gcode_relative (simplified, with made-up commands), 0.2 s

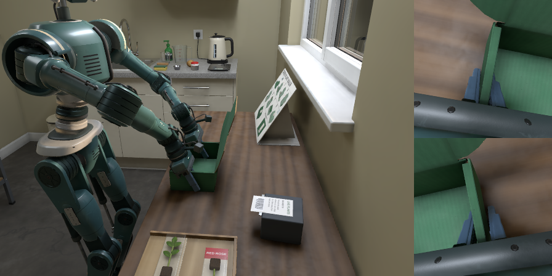R 464 -118 22, 45 -2 -90, 1 -100 3, 18. L 466 123 22, 45 3 -89, -2 -100 -5, 11. Base. Camera 619 -1022 618, -12 90 -41, 99 12 -2

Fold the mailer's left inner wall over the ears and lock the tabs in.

T1 G91 G1 X-9.5 Y2.8 Z28.8 A1.8 B0.9 C-0.4 S24.2
T2 G91 G1 X0.8 Y-1.6 Z3.9 A-1.8 B-0.3 C0.0 S6.2
